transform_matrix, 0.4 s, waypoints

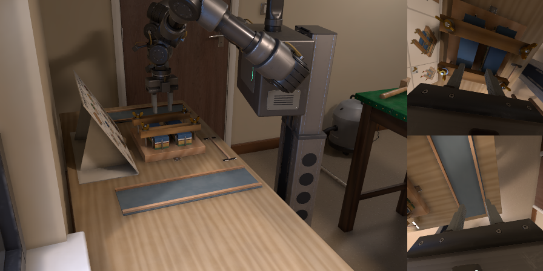R 479 -340 163, 0 1 -100, 21 -98 -1, 44. L 460 47 153, 0 0 -100, -95 -30 0, 47. Base. Camera 495 1386 661, -13 -90 -42, -99 13 2
right matrix: 0.978 0.208 0.001 0.479 0.208 -0.978 0.007 -0.340 0.002 -0.006 -1.000 0.163; gripper: 0.044
left matrix: 0.298 -0.955 -0.001 0.460 -0.955 -0.298 -0.004 0.047 0.004 0.003 -1.000 0.153; gripper: 0.047
base: 0.000 0.000 0.000

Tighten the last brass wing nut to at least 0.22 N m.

right matrix: 0.978 0.208 0.001 0.478 0.208 -0.978 0.006 -0.339 0.002 -0.006 -1.000 0.163
left matrix: 0.672 -0.741 0.003 0.516 -0.741 -0.672 0.000 0.108 0.002 -0.003 -1.000 0.141
